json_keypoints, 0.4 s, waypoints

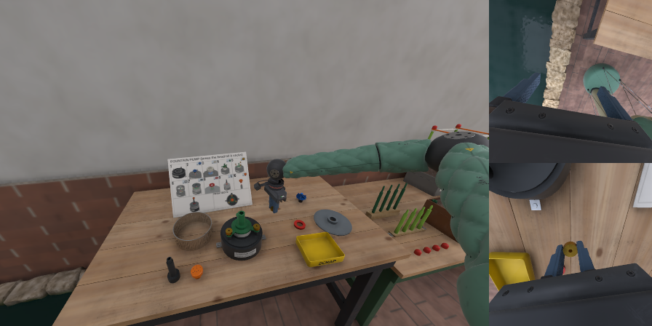R 741 -289 91, 0 0 -100, 98 21 0, 25. L 387 578 342, 0 0 -100, 0 -100 0, 110. Base. Camera 148 -18 641, 88 -19 -44, -21 -98 0
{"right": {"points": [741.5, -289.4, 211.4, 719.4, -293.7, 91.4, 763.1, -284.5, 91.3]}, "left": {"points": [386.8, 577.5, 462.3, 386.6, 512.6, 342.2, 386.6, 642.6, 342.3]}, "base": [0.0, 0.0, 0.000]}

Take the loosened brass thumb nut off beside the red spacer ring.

{"right": {"points": [746.4, -333.7, 159.4, 736.7, -329.3, 39.5, 755.0, -337.3, 39.3]}, "left": {"points": [386.7, 577.3, 462.3, 386.6, 512.5, 342.2, 386.6, 642.5, 342.5]}}
